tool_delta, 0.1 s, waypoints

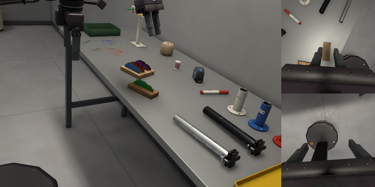R -181 282 776, 0 100 0, 43 0 -90, 110. L 83 234 934, 33 91 -26, -62 0 -78, 30. Camera 488, 6 46 88, 99 -13 0

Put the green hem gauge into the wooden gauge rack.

R500500514500500500500 L494500512501499498500
